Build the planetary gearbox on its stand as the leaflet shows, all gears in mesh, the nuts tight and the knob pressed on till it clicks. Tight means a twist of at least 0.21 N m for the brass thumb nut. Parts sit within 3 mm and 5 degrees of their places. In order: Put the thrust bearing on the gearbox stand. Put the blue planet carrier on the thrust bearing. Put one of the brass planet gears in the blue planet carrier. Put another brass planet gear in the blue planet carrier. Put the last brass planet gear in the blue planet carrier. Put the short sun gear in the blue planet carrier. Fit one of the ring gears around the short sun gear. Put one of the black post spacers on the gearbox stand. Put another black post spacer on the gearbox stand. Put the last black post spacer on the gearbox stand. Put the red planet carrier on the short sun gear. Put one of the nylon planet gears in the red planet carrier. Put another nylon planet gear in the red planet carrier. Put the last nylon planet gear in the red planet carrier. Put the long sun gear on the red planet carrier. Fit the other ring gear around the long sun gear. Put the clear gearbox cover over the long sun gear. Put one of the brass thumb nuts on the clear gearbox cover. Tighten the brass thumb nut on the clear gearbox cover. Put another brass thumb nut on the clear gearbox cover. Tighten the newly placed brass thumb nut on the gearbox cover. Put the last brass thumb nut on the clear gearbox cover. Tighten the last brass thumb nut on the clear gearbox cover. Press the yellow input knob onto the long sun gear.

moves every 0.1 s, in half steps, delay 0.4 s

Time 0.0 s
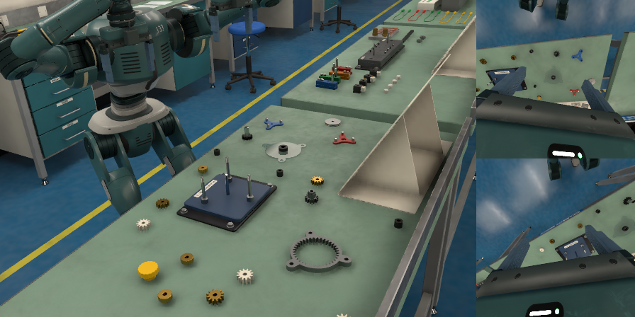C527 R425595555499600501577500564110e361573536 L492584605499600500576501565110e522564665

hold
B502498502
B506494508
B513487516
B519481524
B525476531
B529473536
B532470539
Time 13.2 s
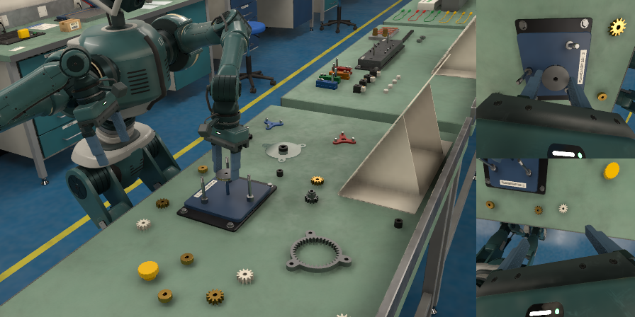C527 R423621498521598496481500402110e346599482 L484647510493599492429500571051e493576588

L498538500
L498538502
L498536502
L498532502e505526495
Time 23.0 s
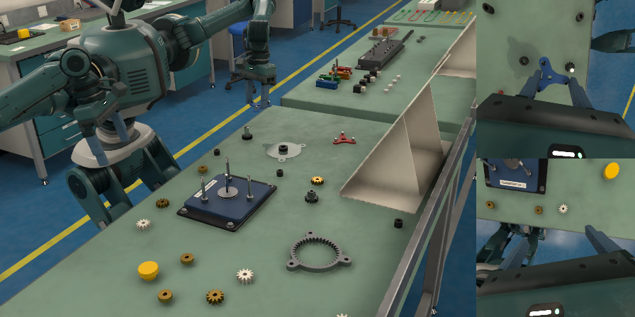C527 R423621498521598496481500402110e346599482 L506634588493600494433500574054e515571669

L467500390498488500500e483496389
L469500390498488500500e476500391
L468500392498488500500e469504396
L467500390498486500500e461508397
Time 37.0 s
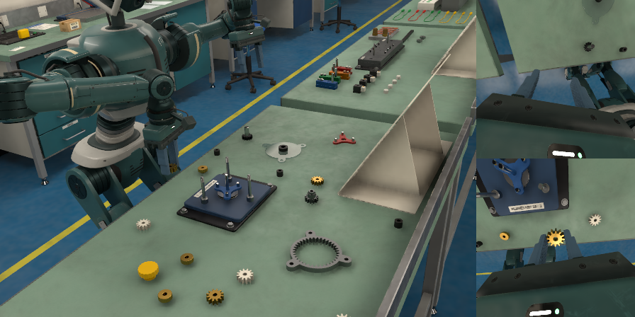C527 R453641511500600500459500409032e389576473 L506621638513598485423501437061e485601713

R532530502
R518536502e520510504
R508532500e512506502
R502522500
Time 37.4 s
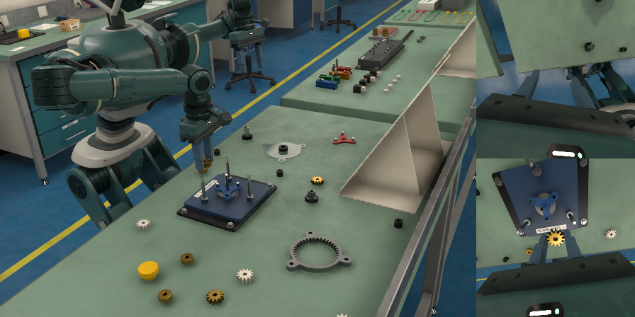C527 R473642514499600501452500412032e409573477 L507621638513598485423501437061e485601713

R500512500
hold
hold
hold
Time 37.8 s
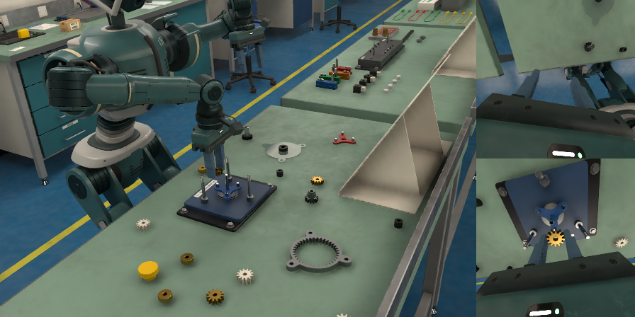C527 R478649514500600500451500413032e414575478 L507621638513598485423501437061e485601713

hold
R500510502500502500500
R500522502500504500500
R500522502
R500516502502502500500
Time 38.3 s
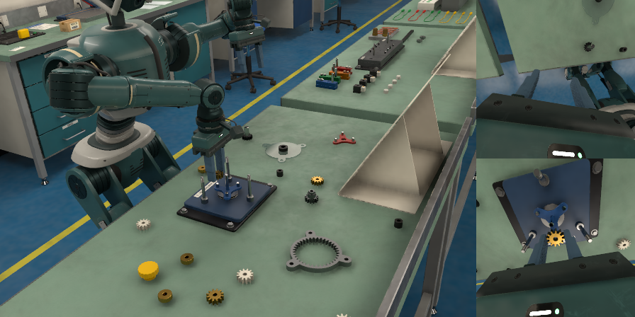C527 R478650514500600500451500413032e415576478 L507621638513598485423500437061e485601713

R500512500
R500514500
R500514500
R500514500
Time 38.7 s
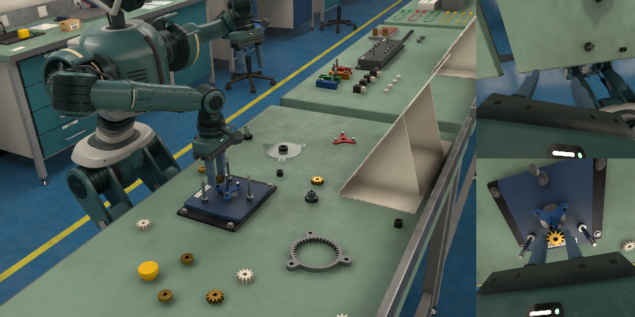C527 R478654514500600500449500414032e415577478 L507621638513598485423500437061e485601713

hold
R500502500
hold
hold
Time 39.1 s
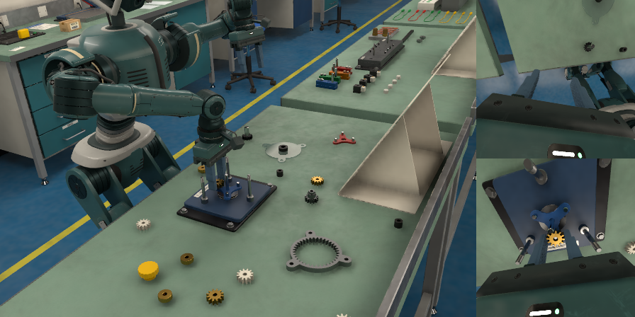C527 R478657514500600501449501414032e416579478 L507621638513598485423500437061e485601713

R500500500500500500514
R500500500500500500507
hold
hold
R500492500
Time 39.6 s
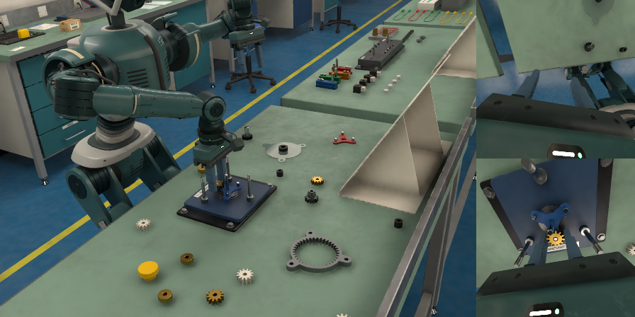C527 R478658514500600501449501414033e416579478 L507621638513598485423500437061e485601713

R500478500
R500462500
R498452500
R500450500
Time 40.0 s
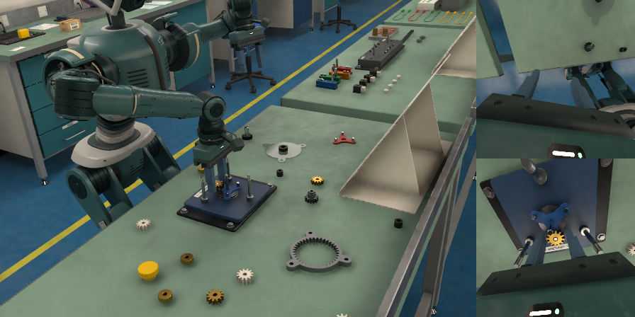C527 R478658514500600501449500414039e416579478 L507621638513598485423500437061e485601713

R500454500
R500464500
R500478500
R500488500
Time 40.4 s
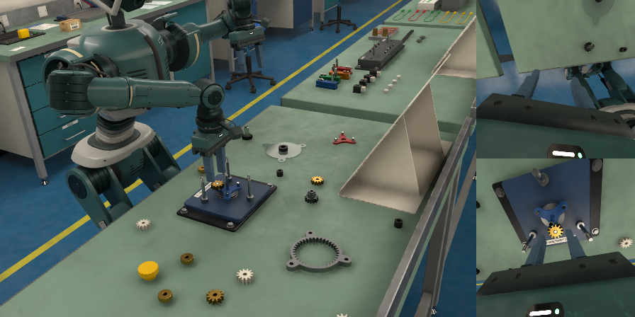C527 R478649514500600501449501414039e414576478 L507621638513598485423500437061e485601713

hold
hold
hold
hold
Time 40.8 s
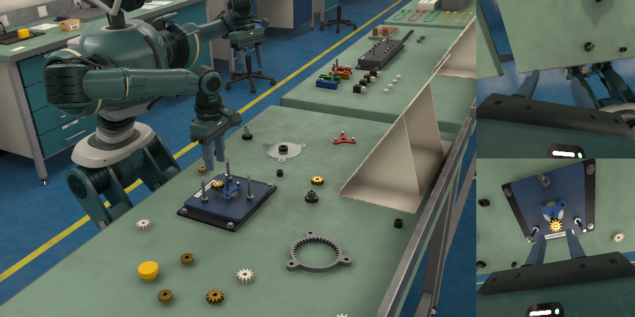C527 R478642514500600501449501414039e413573478 L507621638513598485423500437061e485601713

hold
R500486500498500500500
R500470500e497482506
R500462500e495478507
R500462500
R500470500
R500482500
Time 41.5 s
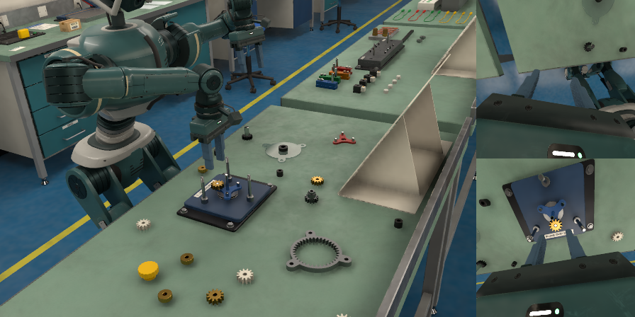C527 R478641514500600500449500414039e413573479 L507621638513598485423500437061e485601713

R500492500
hold
hold
hold
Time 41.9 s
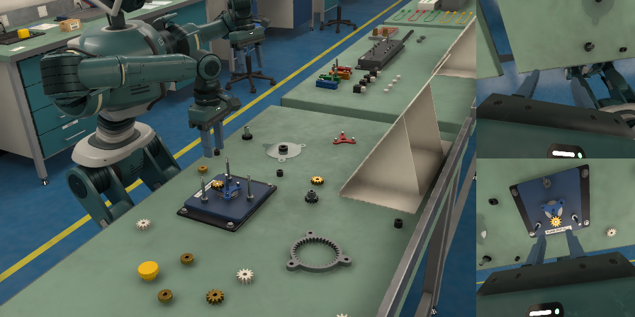C527 R478633514500600500449500414039e412569480 L507621638513598485423500437061e485601713

B508497500
B522492499
B536486499
B546482499
B550481499
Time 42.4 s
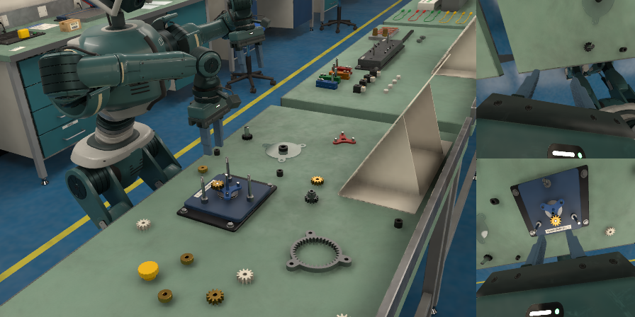C527 R478632514500600500449500414039e411568480 L507621638513598485423500437061e485601713

B547482499
B539485500
B527489500
B512495500
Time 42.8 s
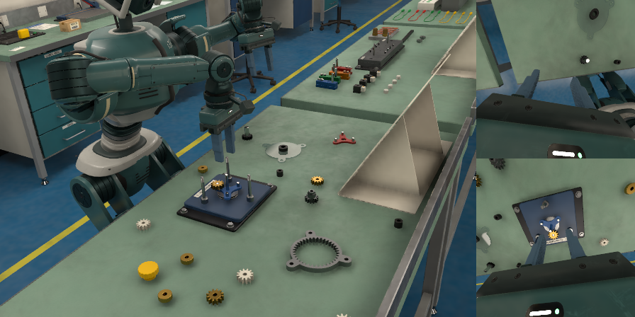C527 R487632502500600500449500414039e421568468 L516621626513598484422500437061e495601701

hold
hold
hold
hold
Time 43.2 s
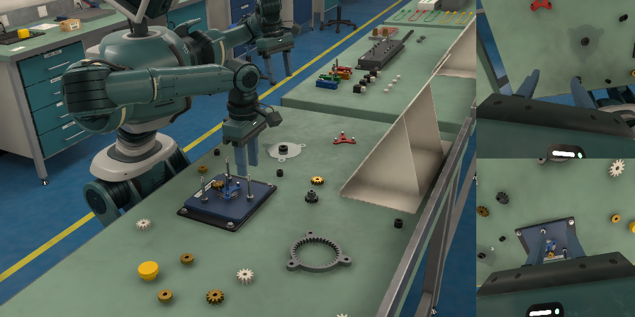C527 R499632487500600500449500414039e432569453 L528621611513598485422500437061e507601685

hold
hold
R514506513500502500518
R530514526500506500500
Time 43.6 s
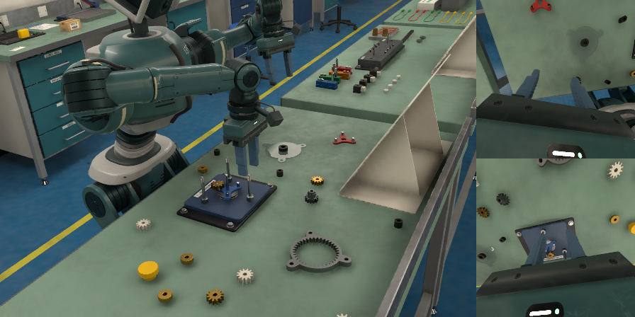C527 R498632487500600500449500414039e432569452 L528621611513598485422500437061e507601685

R547524542500510500500
R561530555500512500500
R569534563500514500500
R575536566500514498500
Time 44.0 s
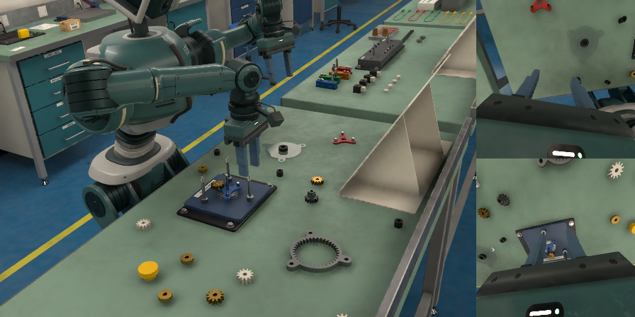C527 R500632488500600500448500415043e434568453 L528621611513598485422501437061e507601685

R575538566500516498500
R574536568500516498500
R574536568500514500500e573522573
R575536566500514500500
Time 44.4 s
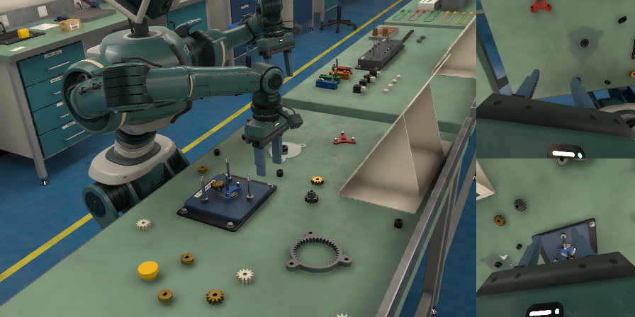C527 R512639499499600500441500420057e450570461 L528621611513598485422501437061e507601685

R566534558500514498500
R556532548500512498500
R544530535500508498500
R530530526500506498500
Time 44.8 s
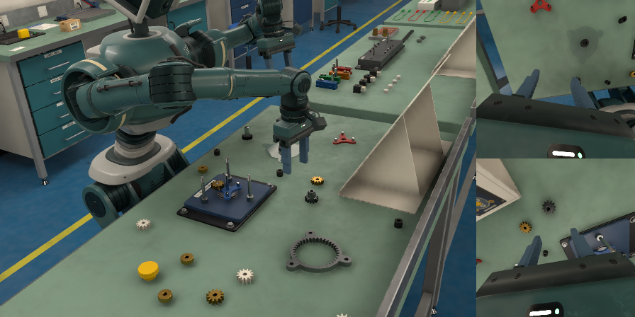C527 R529647514499600500432499427057e467575475 L528621611513598485422501437061e507601685

R516526513
R506520503
R502510500
hold
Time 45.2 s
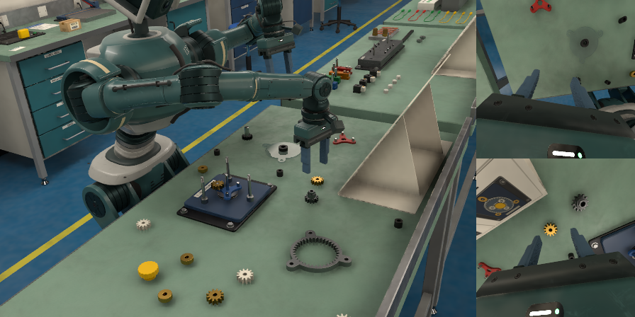C527 R542654525499600500425499433057e478583490 L528621611513598485422501437061e507601685

hold
R500500498
hold
hold
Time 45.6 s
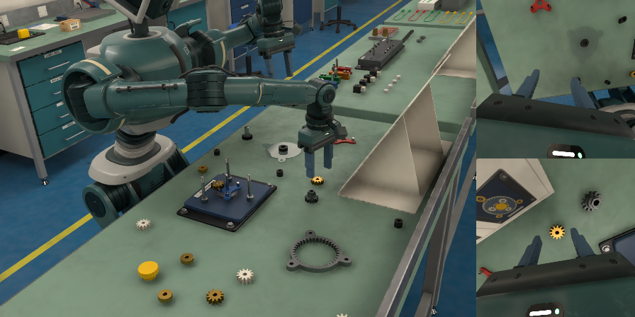C527 R544659527500600500424500435057e480586492 L528621611513598485422501437061e507601685

hold
R496512501500500500494
R492524500500502500500
R494528499500502500494
R498526500
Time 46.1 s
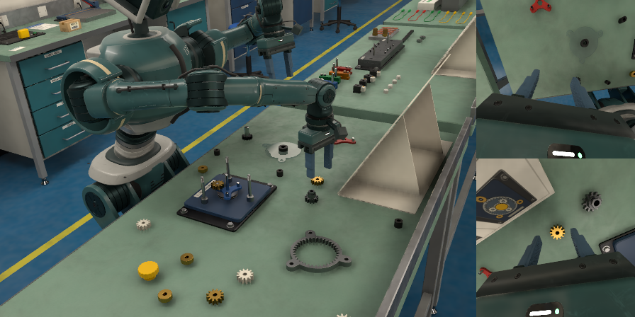C527 R544659527500600500424500435057e480586492 L528621611513598485422500437061e507601685

R500520502500500500496
R500516500
hold
R500502500
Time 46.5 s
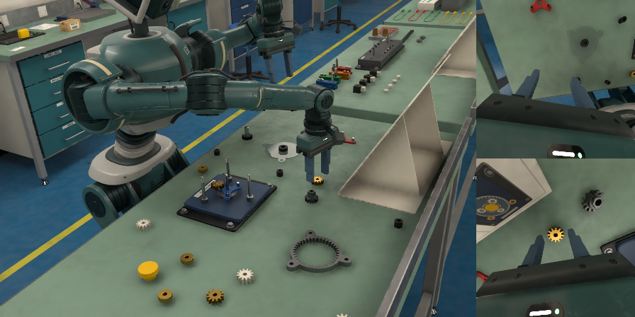C527 R543663527500600500424500435046e480588492 L528621611513598485422500437061e507601685

R500500500500500500494
hold
R500500500500500500494
hold
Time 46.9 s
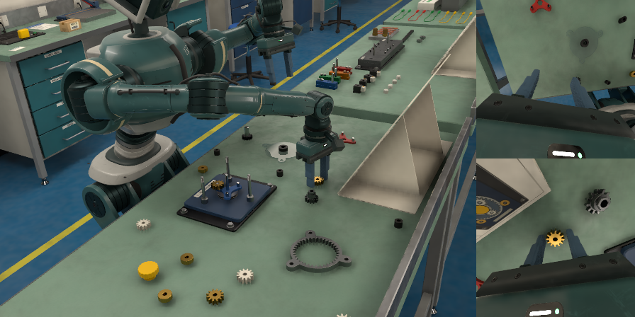C527 R543667527500600500424500435042e480590492 L528621611513598485422500437061e507601685

R500500500500500500494
hold
R500498500500500500494
R500484500
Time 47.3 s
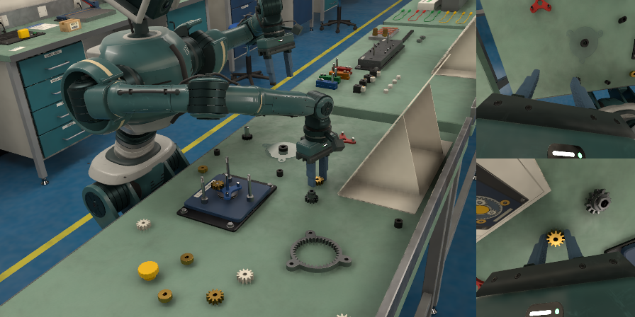C527 R543667527500600500424500435033e480590492 L528621611513598485422500437061e507601685

R500466500
R500456500
R500456502
R500468500
R500480500
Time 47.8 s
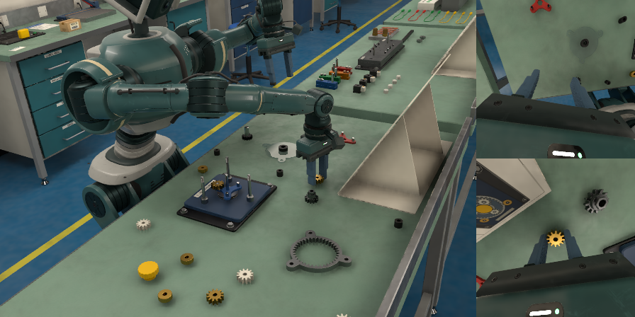C527 R543664527500600500424500435032e480589492 L528621611513598485422500437061e507601685

R500490500
hold
hold
R500480500
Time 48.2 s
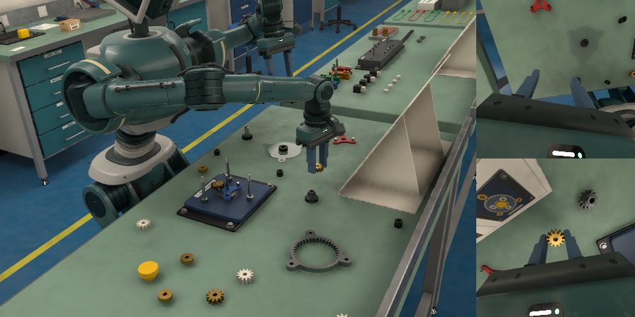C527 R543656527500600500424500435032e479584491 L528621611513598484422500437061e507601685

R498456500
R493428496
R481414492500502500500
R453426481500506500500
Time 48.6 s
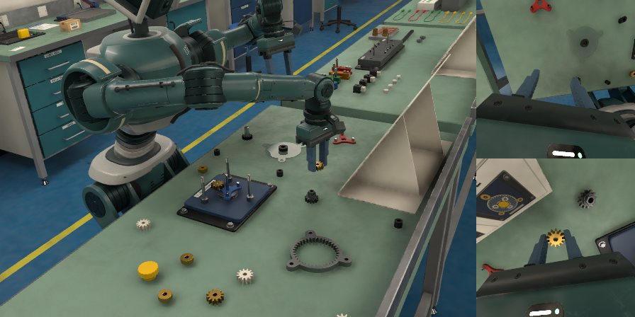C527 R543655527500600500424500435032e479583491 L528621611513598485422500437061e507601685

R423450469500508500500
R404474459500508502500
R397494455500510502500e427466427
R394502457502512502500
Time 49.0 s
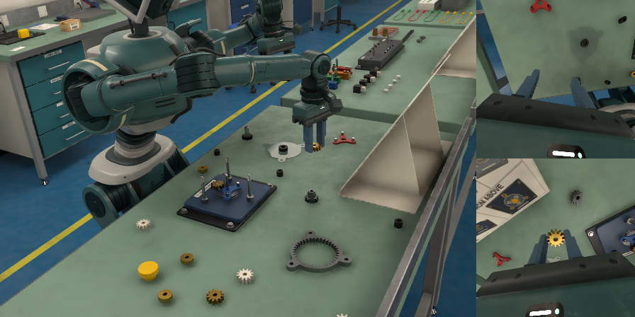C527 R539639526501600500423500436032e476576489 L528621611513598484422500437061e507601685

R394502457502510502500
R395502455500510502500
R396504457500510502500
R409508464500508502500
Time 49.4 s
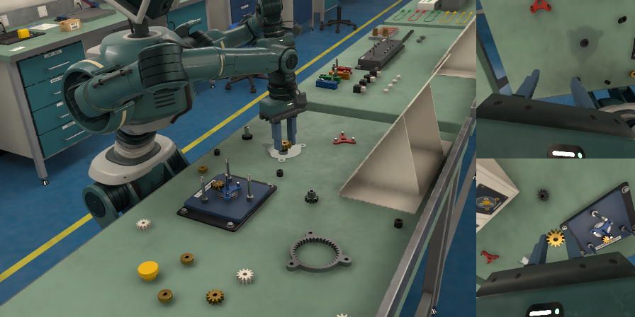C527 R518634517501600500419501442032e462566473 L528621611513598484422500437061e507601685

R429516470502508502500
R449526478
R466534485500504502500
R479538492
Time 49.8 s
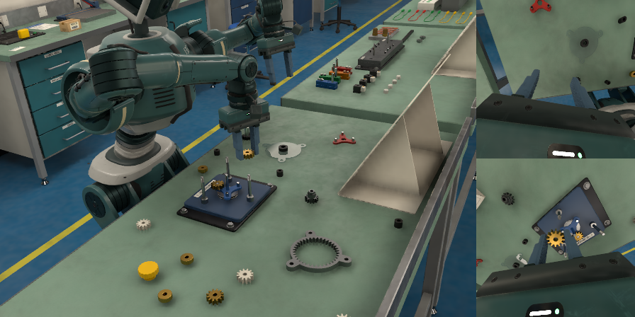C527 R496634508501600500415501448032e443563460 L528621611513598484422500437061e507601685

R489540496e499510494
R494542497
R498542498
R498534500
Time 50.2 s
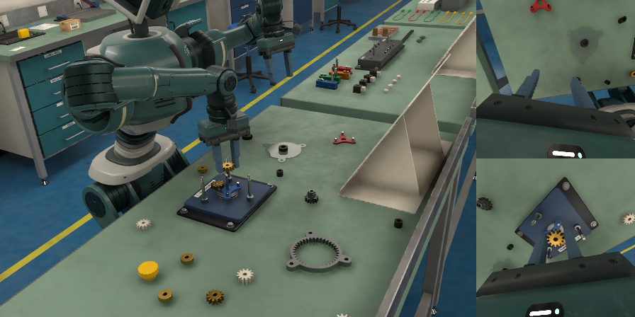C527 R485640503500600500413500452032e433566454 L528621611513598484422500437061e507601685

R500522500
R500510500
hold
hold
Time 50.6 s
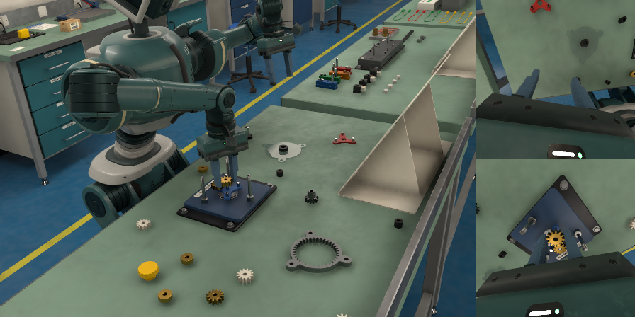C527 R484650503500600500413500452032e434570453 L528621611513598485422500437061e507601685

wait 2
R500508500
R502516500500502498500
R502516502
R500512502
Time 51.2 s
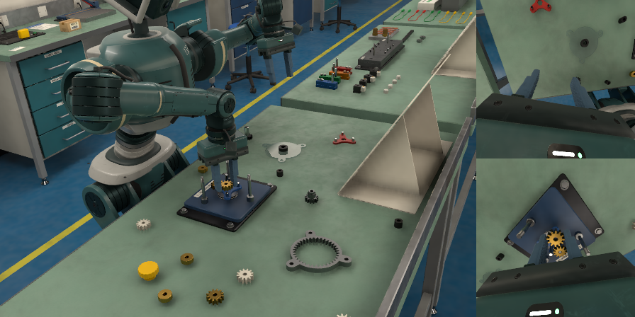C527 R484652503500600500413500451032e435571452 L528621611513598485422500437061e507601685

R500512500
R500512500
R500512500
R500512500
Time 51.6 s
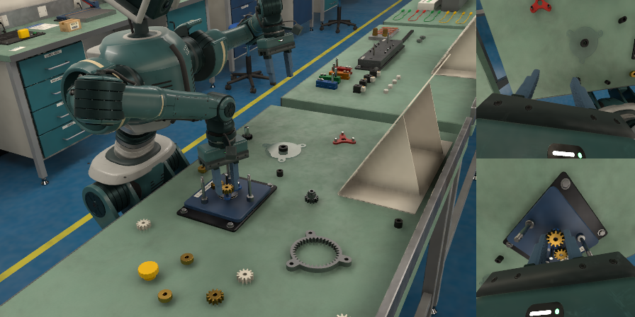C527 R484655503501600500412501452032e435572452 L528621611513598485422500437061e507601685

R500508500
hold
hold
R500502500500500500514
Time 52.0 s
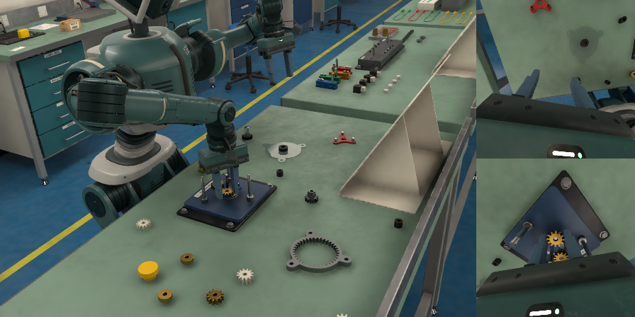C527 R484657503501600500412500452032e436574452 L528621611513598485422500437061e507601685

R500502500500500500507
R500500500
hold
R500492500
R500478500
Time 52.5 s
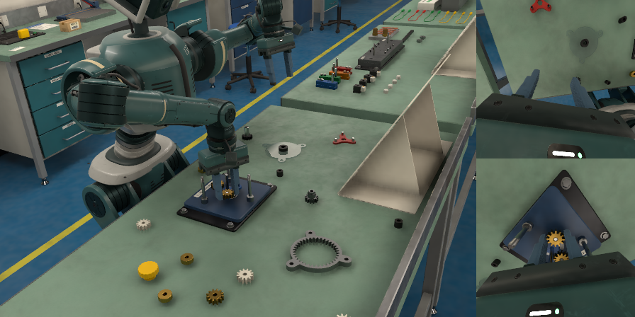C527 R484658503501600500412500452037e437574452 L528621611513598485422500437061e507601685

R500462500
R500452500e485474503
R500450500e485472505
R500454500
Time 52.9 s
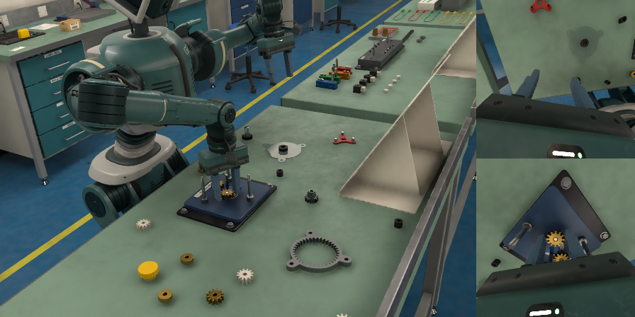C527 R484657503501600500412500452039e436574452 L528621611513598485422500437061e507601685

R498464500
R500478500
R500488500
hold
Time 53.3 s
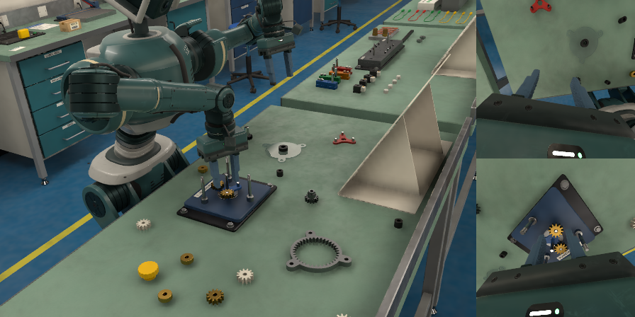C527 R484648503501600500412501452039e433569453 L528621611513598484422500437061e507601685

hold
hold
hold
hold
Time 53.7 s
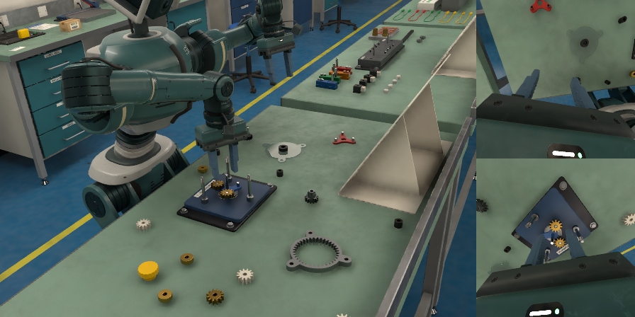C527 R484642503501600500412501452039e431567453 L528621611513598485422500437061e507601685

R500504480500496500518
R498506457500492502500
R495510430500486502500
R495514409500480500500
R493516399500478500500
R493518393498478500500e442526483
